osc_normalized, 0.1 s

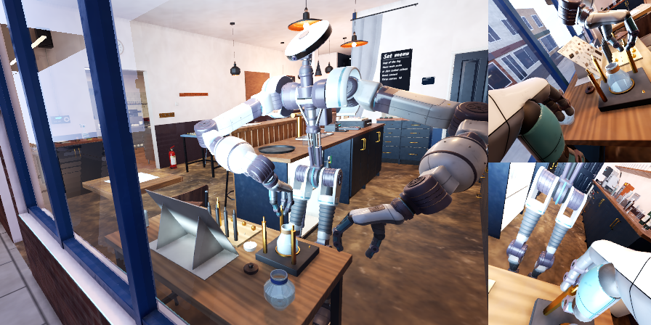R 439 85 880, -3 -1 -100, -97 24 3, 5, tips 20 43 153, 34 70 155, 9 67 153. L 569 432 892, 13 -23 -96, -47 84 -26, 68, tips 21 -14 153, 34 -102 155, 9 -102 154. Base. Camera 1310 658 1338, -73 -65 -22, -65 76 -6

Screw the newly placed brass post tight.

[-0.001, -0.007, -0.001, 0.004, -0.006, -0.300, 1.00, 0.000, 0.000, 0.000, 0.000, 0.000, 0.000, 0.000, 0.000, 0.000, 0.000, 0.000, 0.000, 0.000, 0.000, 0.000, -0.14, 0.000, 0.000, 0.000, 0.000, 0.000, 0.000, 0.000, 0.000, 0.000, 0.000, 0.000, 0.000]
